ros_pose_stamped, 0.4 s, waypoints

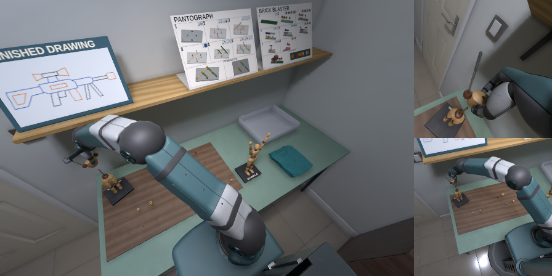R 638 427 342, -5 9 -99, 89 45 0, 17, tips 15 25 124, 15 68 125, 6 45 63. Base. Head -28 47. Camera 11 136 947, 61 -32 -73, -46 -89 0
pose: {position: {x: 0.6380, y: 0.4268, z: 0.3420}, orientation: {x: -0.523, y: -0.851, z: -0.027, w: 0.045}}
gripper: {position: 0.0165}
thumb: {thumb_x: 0.0154, thumb_y: 0.0248, thumb_z: 0.1244}
index: {index_x: 0.0151, index_y: 0.0675, index_z: 0.1250}
middle: {middle_x: 0.0065, middle_y: 0.0450, middle_z: 0.0634}
base: {forward: 0.0000, left: 0.0000, turn_left: 0.000}
head: {pan: -0.481, tilt: 0.818}

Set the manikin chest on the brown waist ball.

pose: {position: {x: 0.6381, y: 0.4279, z: 0.3142}, orientation: {x: -0.519, y: -0.853, z: -0.028, w: 0.045}}
gripper: {position: 0.0015}
thumb: {thumb_x: 0.0156, thumb_y: 0.0354, thumb_z: 0.1218}
index: {index_x: 0.0164, index_y: 0.0581, index_z: 0.1225}
middle: {middle_x: 0.0065, middle_y: 0.0450, middle_z: 0.0633}
